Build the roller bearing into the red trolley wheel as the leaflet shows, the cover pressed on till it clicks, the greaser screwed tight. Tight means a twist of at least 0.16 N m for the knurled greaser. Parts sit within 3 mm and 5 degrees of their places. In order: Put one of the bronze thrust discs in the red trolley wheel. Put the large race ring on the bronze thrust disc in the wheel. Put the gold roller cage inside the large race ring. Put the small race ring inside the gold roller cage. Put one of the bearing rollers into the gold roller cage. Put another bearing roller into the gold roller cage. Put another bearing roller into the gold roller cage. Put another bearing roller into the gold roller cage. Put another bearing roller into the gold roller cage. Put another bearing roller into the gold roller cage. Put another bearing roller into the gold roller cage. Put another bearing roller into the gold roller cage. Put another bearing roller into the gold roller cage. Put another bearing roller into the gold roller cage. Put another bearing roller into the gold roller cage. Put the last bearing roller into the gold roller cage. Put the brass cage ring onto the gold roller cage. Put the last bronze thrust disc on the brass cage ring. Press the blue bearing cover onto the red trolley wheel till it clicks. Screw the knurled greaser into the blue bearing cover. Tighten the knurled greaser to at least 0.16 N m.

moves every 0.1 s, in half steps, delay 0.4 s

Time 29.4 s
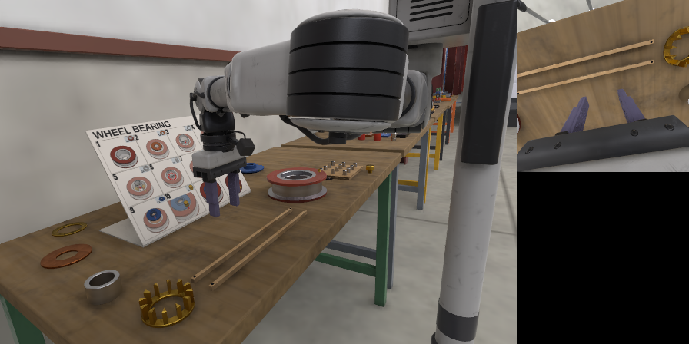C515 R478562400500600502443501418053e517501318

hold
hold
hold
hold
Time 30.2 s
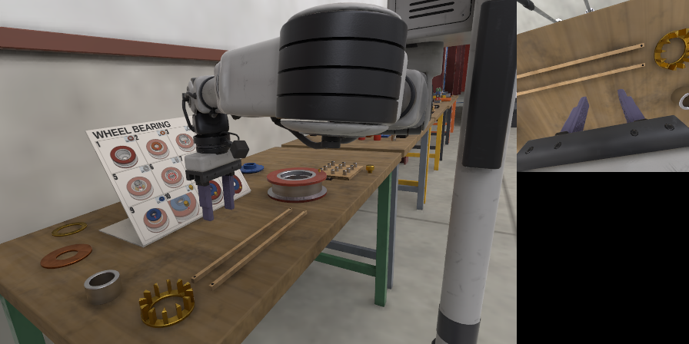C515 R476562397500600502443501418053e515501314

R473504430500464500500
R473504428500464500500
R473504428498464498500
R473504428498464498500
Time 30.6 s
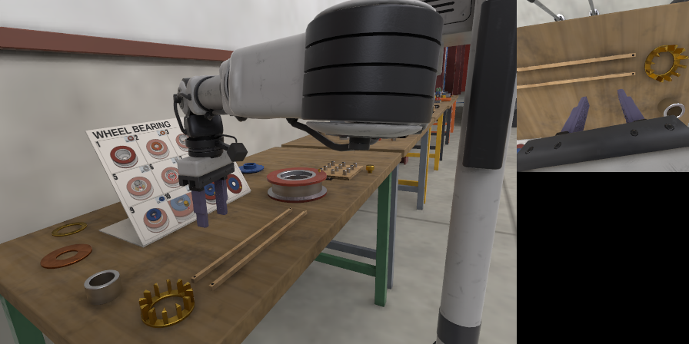C515 R473562388500600502455501411045e520501311

R473508430498466500500
R473512430500466500500
R476522433500464500500
R477532439498464500500
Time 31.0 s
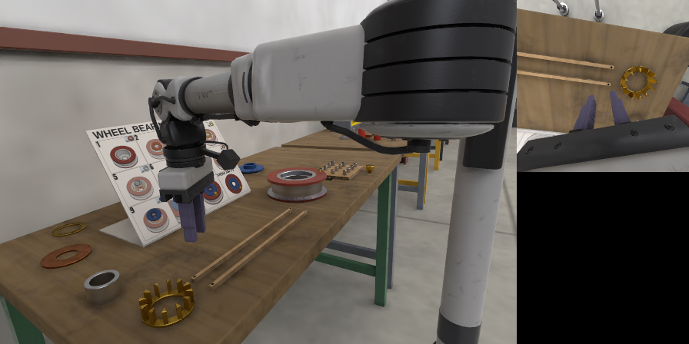C515 R467563374500600501480501402026e528502307

R483538457498470500500
R490540473500476500500
R496526489500486502500
R499510496
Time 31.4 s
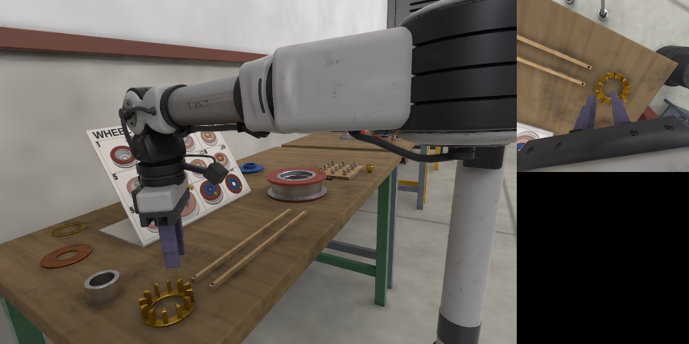C515 R462567359500600501506501400026e534503305

R500500500498498500500
hold
hold
R495510505
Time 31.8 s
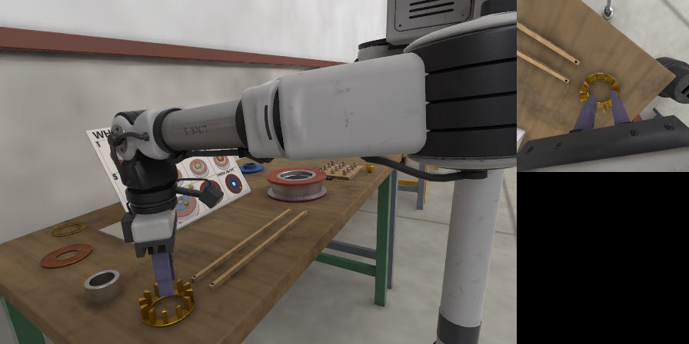C515 R460573354500600501521501402026e535506304

R490522510
R492530510
R496530503
R500524500
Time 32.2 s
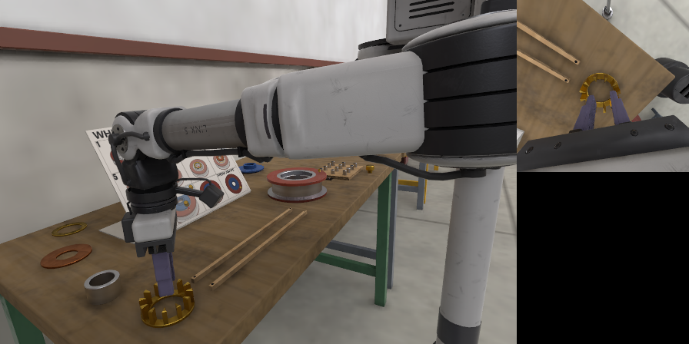C515 R460573354500600500521500402026e535506305

R500516500500500500516
hold
R500502500
hold
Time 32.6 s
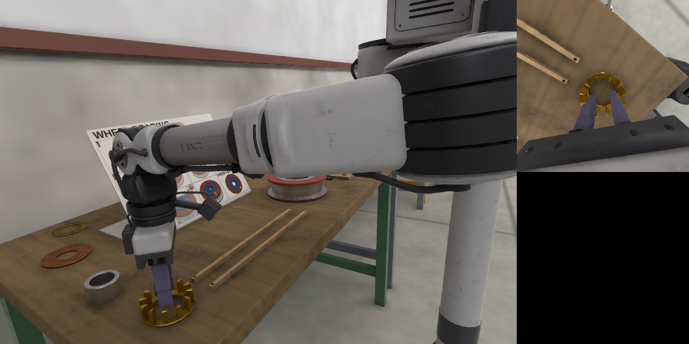C515 R459579356500600500521500402026e533508305

hold
hold
R500498500
R500490500
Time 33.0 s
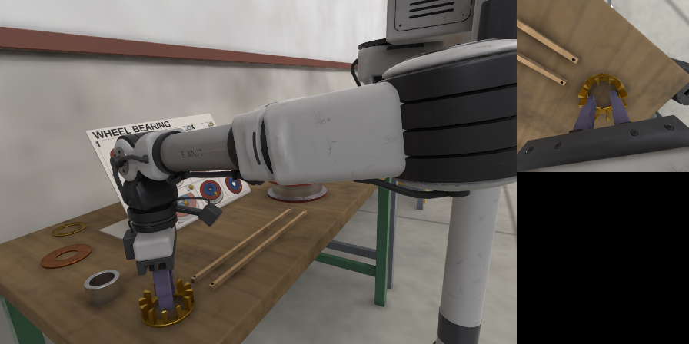C515 R459581356500600500521500402031e533509305

R500476502
R504452509
R510434520
R520430539
R530440557500502500500
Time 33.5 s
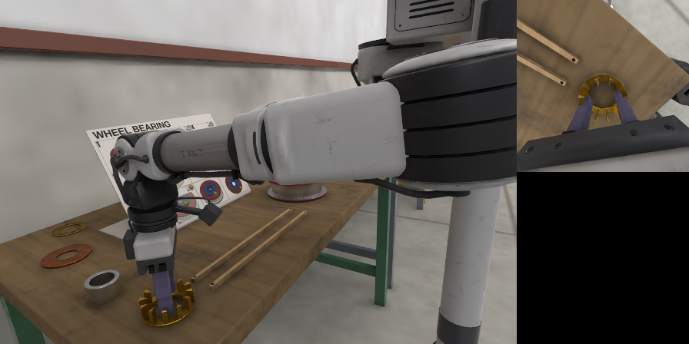C515 R459581356500600500521500402040e533509305

R538454576
R545466591
R551478598502500500500e464490515
R551488600
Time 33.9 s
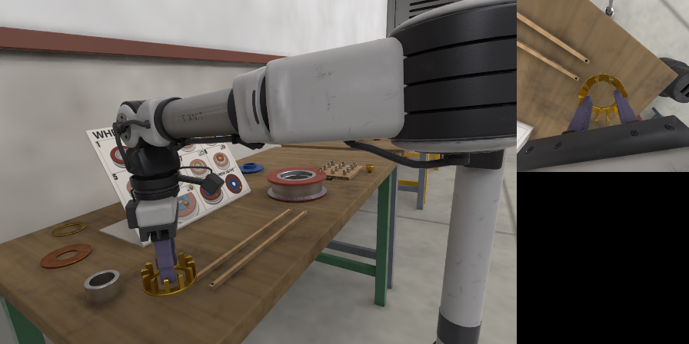C515 R461568360500600500522500402040e533503306

R551496600
R551498602
R553498601
R553498599502502500500
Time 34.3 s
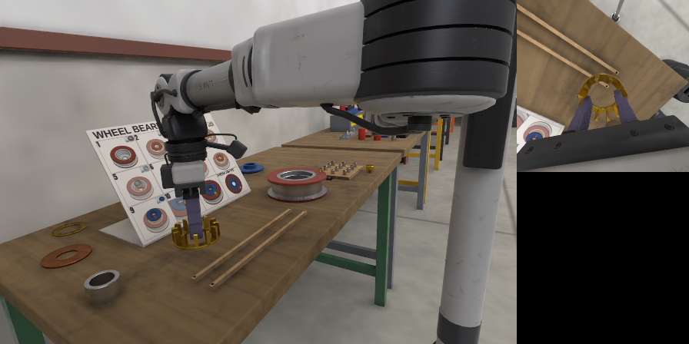C515 R470561378500600500521500402040e528498308

R551500600
R551500602
R551498602
R551498602
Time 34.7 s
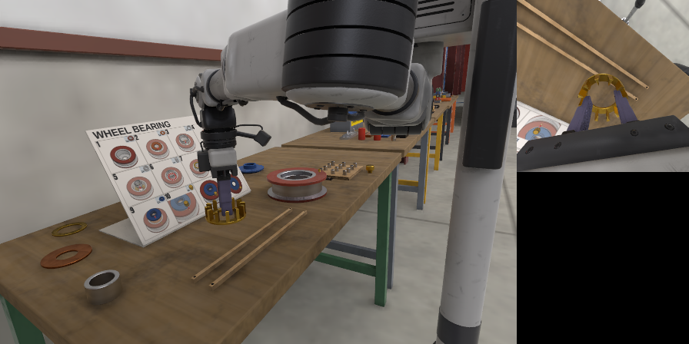C515 R481560399500600500521500402040e514495315

R553498599
R553498599502502500500
R551498600
R551498602
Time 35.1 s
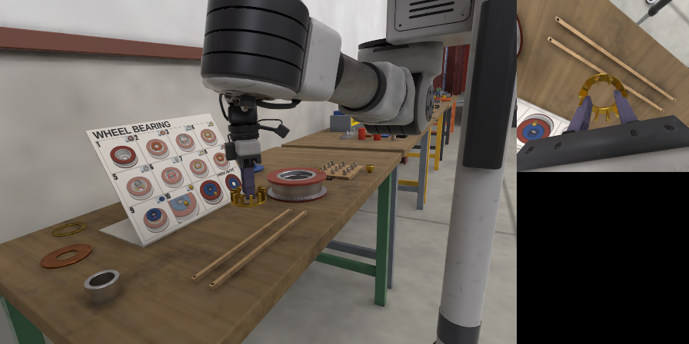C515 R492560420500600500520500402040e497492330

R553498601
R553498599
R553500599
R551500600502502500500
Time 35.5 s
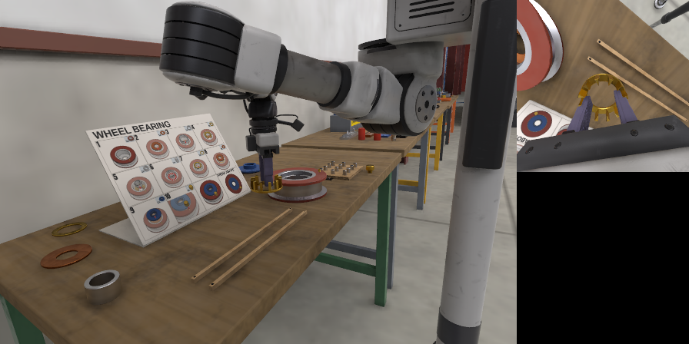C515 R502560441500600500519500402040e482489354

R551500600
R551504598
R543508581
R530512559
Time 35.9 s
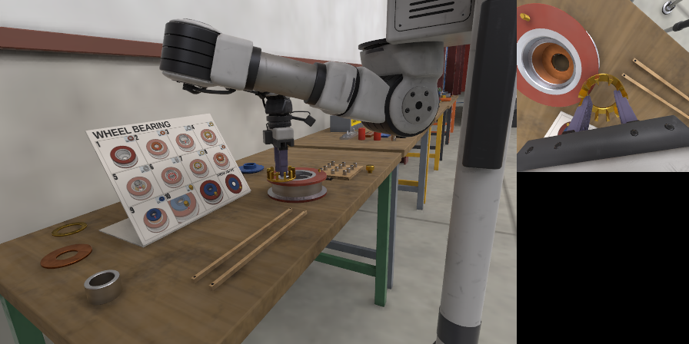C515 R514560462500600500519500402040e474487382

R514510530
R504510509
hold
hold
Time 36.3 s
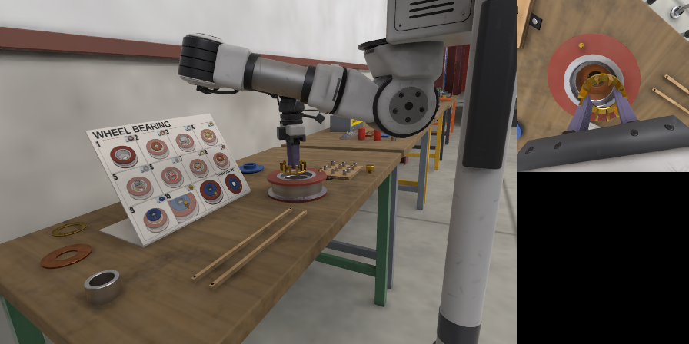C515 R524561482500600500518500402040e475487407

hold
R500500498
R500506498
R500510498
